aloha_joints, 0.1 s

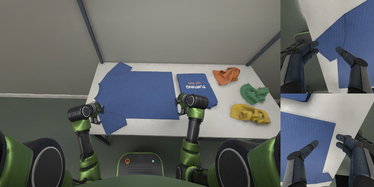R joints 12 -9 127 17 -81 156, 440 -265 926, 0 0 -100, -96 -26 0, 45, tips 0 -32 146, 12 31 147, -12 31 147. L joints 15 -19 135 20 -81 153, 380 265 926, 0 0 -100, 97 -26 0, 45, tips 0 32 145, 12 -31 146, -12 -31 146. Torso joints 659. Base. Head 0 57. Camera 101 0 1651, 54 0 -84, 0 -100 0
[0.269, -0.327, 2.352, 0.340, -1.409, 2.662, 0.36, 0.000, 0.032, 0.145, 0.012, -0.031, 0.146, -0.012, -0.031, 0.146, 0.210, -0.162, 2.214, 0.301, -1.420, 2.718, 0.36, 0.000, -0.032, 0.146, 0.012, 0.031, 0.147, -0.012, 0.031, 0.147, 0.659, 0.000, 0.000, 0.000, 0.001, 1.000]

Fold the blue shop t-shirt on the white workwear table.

[0.269, -0.321, 2.365, 0.339, -1.427, 2.669, 0.36, 0.000, 0.032, 0.145, 0.012, -0.031, 0.147, -0.012, -0.031, 0.147, 0.210, -0.155, 2.226, 0.300, -1.437, 2.723, 0.36, 0.000, -0.033, 0.146, 0.012, 0.031, 0.147, -0.012, 0.031, 0.147, 0.634, 0.000, 0.000, 0.000, 0.000, 1.000]
